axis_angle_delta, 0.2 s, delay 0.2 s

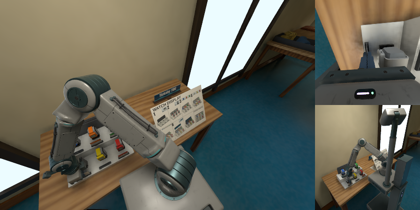R 314 407 59, 0 8 -100, 100 3 0, 1. Base. Camera -7 112 788, 59 -32 -74, -47 -88 0

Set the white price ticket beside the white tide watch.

position: 0.0 0.3 -0.7; rotation: -1.00 -0.07 -0.01 4.7; gripper: 0.0
base: 0.0 0.0 0.0
